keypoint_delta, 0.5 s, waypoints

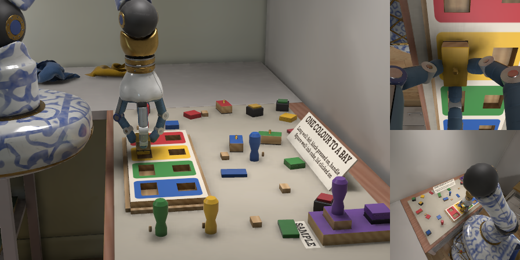R -110 436 1187, 0 100 5, 92 2 -38, 28, tips 0 -22 145, 20 11 145, -18 10 144. Base. Camera 507, 0 33 94, 100 0 0

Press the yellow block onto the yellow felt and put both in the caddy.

R504508497512501493485501505t500519491i476485486m521488488 B500499499
